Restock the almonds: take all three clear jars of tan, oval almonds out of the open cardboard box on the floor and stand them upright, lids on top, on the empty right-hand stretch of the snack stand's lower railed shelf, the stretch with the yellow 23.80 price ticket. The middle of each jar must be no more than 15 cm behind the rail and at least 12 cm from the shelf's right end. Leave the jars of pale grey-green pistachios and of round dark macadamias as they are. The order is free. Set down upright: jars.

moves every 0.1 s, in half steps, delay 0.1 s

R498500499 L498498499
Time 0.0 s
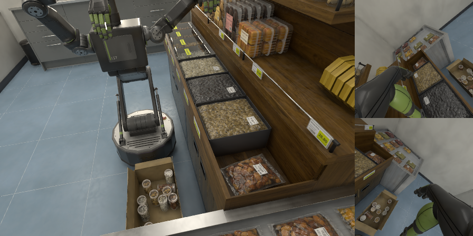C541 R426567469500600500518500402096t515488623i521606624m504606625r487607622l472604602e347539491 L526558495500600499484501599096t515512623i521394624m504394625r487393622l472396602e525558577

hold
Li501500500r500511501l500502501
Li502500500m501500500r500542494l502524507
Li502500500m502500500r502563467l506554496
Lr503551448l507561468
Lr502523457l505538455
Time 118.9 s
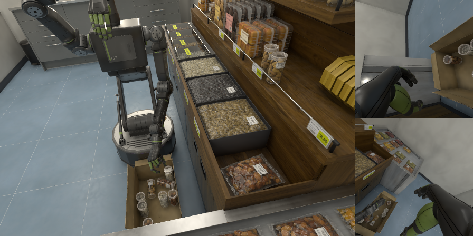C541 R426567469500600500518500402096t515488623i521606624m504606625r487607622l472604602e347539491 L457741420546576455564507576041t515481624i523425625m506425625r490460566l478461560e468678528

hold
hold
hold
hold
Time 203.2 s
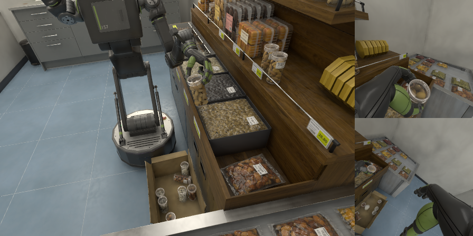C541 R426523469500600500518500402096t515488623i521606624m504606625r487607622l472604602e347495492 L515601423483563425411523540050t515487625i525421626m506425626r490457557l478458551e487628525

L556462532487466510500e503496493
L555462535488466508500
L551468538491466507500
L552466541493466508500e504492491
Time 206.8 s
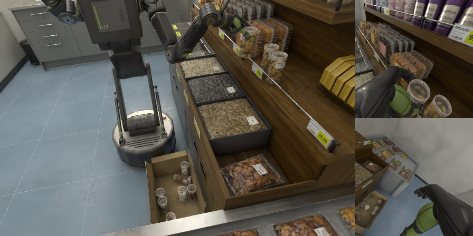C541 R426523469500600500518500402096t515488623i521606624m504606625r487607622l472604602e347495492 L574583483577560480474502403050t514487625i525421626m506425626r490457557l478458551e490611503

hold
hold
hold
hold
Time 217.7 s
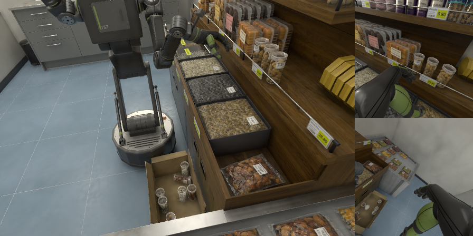C541 R426523469500600500518500402096t515488623i521606624m504606625r487607622l472604602e347495492 L543594459559569459440504420068t515495624i524412625m506412625r490460566l479461559e472618503

L453496446509534515500e503486486
L453498446509534515500e504484484
L455498447509532515500e495482481
L455500447509532515500e498480480
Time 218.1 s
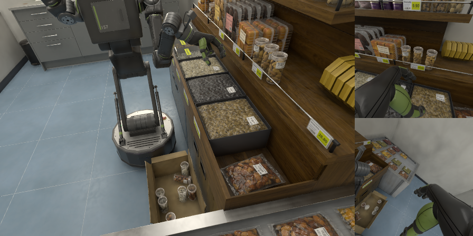C541 R426523469500600500518500402096t515488623i521606624m504606625r487607622l472604602e347495492 L532594446540578451422501438068t515495624i524412625m506412625r490460566l479461559e472615500

L454500444509534515500e505480483
L454502444509534515500e505478483
L455504447509534515500e503478482
L454506449510534513500e505478483
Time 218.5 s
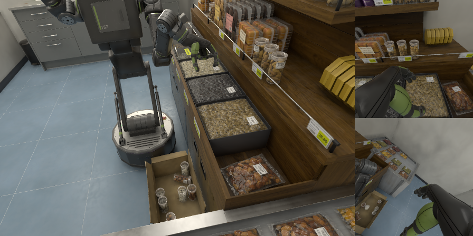C541 R426523469500600500518500402096t515488623i521606624m504606625r487607622l472604602e347495492 L520596432516586451407496462068t515495624i524412625m506412625r490460566l479461559e472609495

L454510449510532513500e506480485
L454514449508532512500e499482487
L452522453508534512500e497486490
L453528455508534512500e507490494
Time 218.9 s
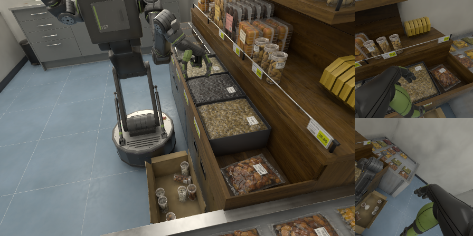C541 R426523469500600500518500402096t515488623i521606624m504606625r487607622l472604602e347495492 L509599420496590456402489486068t515495624i524412625m506412625r490460566l479461559e472605492

L454536460506534511500e507496499
L456542465507534509500
L458548470506534507500
L462554476506534507500
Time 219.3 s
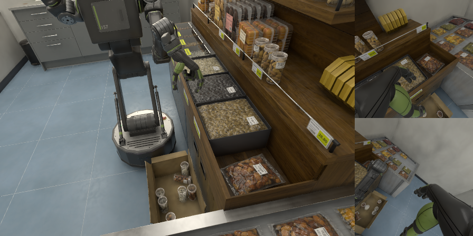C541 R426523469500600500518500402096t515488623i521606624m504606625r487607622l472604602e347495492 L499607412481591464402482508068t515495624i524412625m506412625r490460566l479461559e473605492

L467560485506534507500
L471564492504534506500e511524520
L477568499503534503500e532530528
L483568506502534501500e543528533
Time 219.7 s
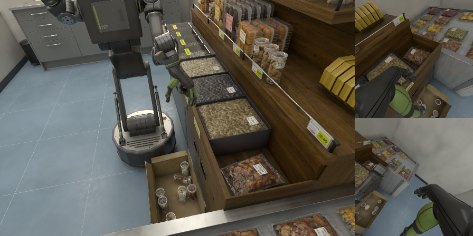C541 R426523469500600500518500402096t515488623i521606624m504606625r487607622l472604602e347495492 L491620408469592475408477532068t515495624i524412625m506412625r490460566l479461559e473609495

L485568511502534501500e548526537
L488570514500534500500e551522538
L491570518500534500500e551520540
L490568520501536498500e539518537
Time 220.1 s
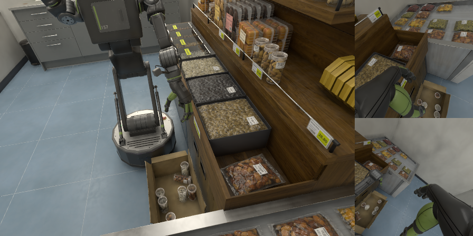C541 R426523469500600500518500402096t515488623i521606624m504606625r487607622l472604602e347495492 L487636410464592486420477555068t515495624i524412625m506412625r490460566l479461559e483614503

L488568523500536496500e522520535
L486568523498534495500
L484568524498534495500
L483566526498534495500
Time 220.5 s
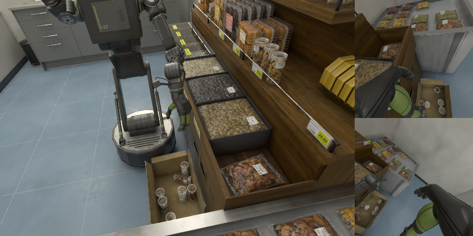C541 R426523469500600500518500402096t515488623i521606624m504606625r487607622l472604602e347495492 L485652414464593496437479575068t515495624i524412625m506412625r490460566l479461559e489619511

L481564527497534492500
L480564528495534491500
L477562530495534491500
L474562533497534492500
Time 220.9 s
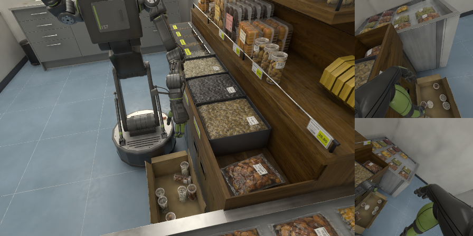C541 R426523469500600500518500402096t515488623i521606624m504606625r487607622l472604602e347495491 L481667420470595503458484589068t515495624i524412625m506412625r490460566l479461559e490623518

L471560534497534490500
L471558534496534490500
L469558535496534490500
L467556538496534490500
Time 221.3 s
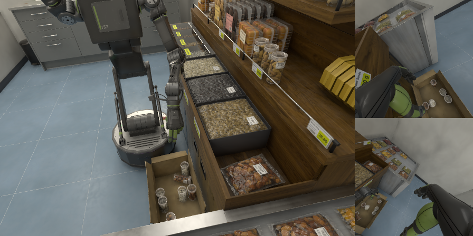C541 R426523469500600500518500402096t515488623i521606624m504606625r487607622l472604602e347495491 L475681427478597507481489598068t515495624i524412625m506412625r490460566l479461559e490626524

L467552538495532491500
L466552540495532491500
L465546538495534491500
L467538534495534491500
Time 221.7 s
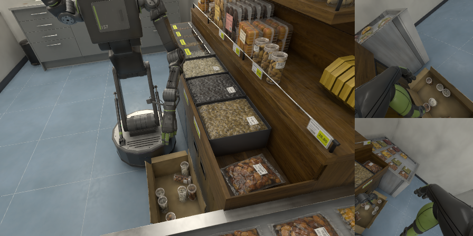C541 R426523469500600500518500402096t515488623i521606624m504606625r487607622l472604602e347495491 L468694435488599508506493600068t515495624i524412625m506412625r490460566l479461559e490629529

L470532531495534491500
L474528526497532492500
L478522521499530493500
L482514517498528495500
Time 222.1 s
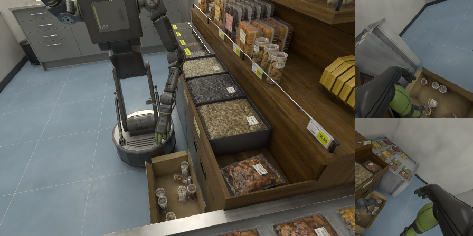C541 R426523469500600500518500402096t515488623i521606624m504606625r487607622l472604602e347495491 L462702442497600506531495595068t515495624i524412625m506412625r490460566l479461559e490630531

L486510514498522495500
L489506511497516497500
L493502506
L499500502500502500500
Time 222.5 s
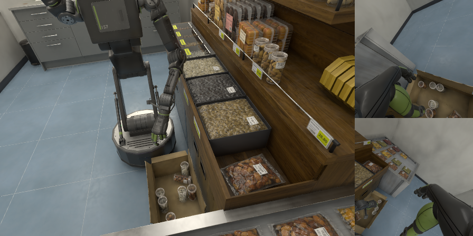C541 R426523469500600500518500402096t515488623i521606624m504606625r487607622l472604602e347495491 L459705445502600505546495588068t515495624i524412625m506412625r490460566l479461559e491629531

hold
hold
Li500499500
Lt517493501i501490499m500496500r500500501
Lt544468494i502473493m500484500r499500517l500501504
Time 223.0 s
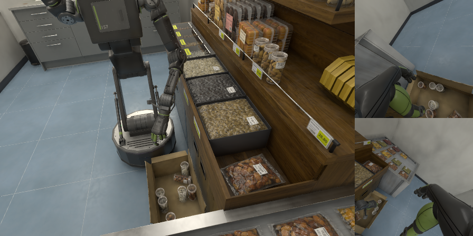C541 R426523469500600500518500402096t515488623i521606624m504606625r487607622l472604602e347495491 L459706445502600505547495588068t515495625i524411625m506412625r490460566l479461559e491629531

Lt555443478i502458481m499462496r496474548l497492529
Lt537427460i502457474m498446482r491422546l487458544
Lt499430455i501475482m498455477r493402515l478427527
Lt485456470i501489490r496424484l484429499
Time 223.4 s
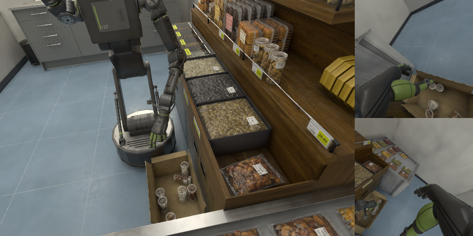C541 R426523469500600500518500402096t515488623i521606624m504606625r487607622l472604602e347495491 L459706445502600505547495588051t576430596i526363604m505362616r484411622l470440601e491629531

Lt484479486i500496495m500491491l495455481
Lt492493495r500490490l500487490
Lt495497499i500498498r500496496l501494494
L496496498499502497500l500497497
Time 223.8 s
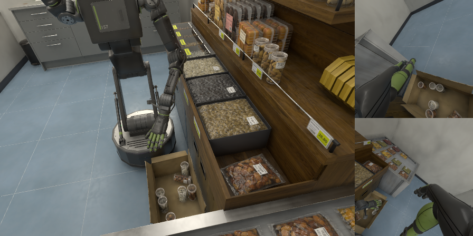C541 R426523469500600500518500402096t515488623i521606624m504606625r487607622l472604602e347495491 L459706445502600505547495588030t559398575i527357597m504347602r482358600l460380588e491629531

L492492493495504496500r500499499e489506500
L487488484491506494500e472514504
L488490482490506492500e456518508
L492492484489508489500e443520512
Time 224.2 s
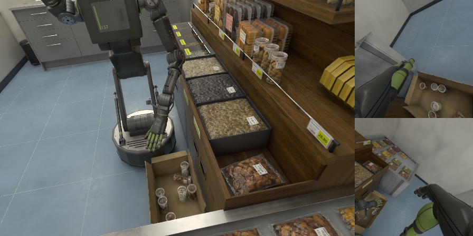C541 R426523469500600500518500402096t515488623i521606624m504606625r487607622l472604602e347495491 L458704443504600501549497587029t556396575i527356597m505347602r482356598l460377585e488631531

L499498493492506488500e438520516
L506504502496504490500e439518516
L509510510498504488500e446512515
L507512514500502489500e458508513
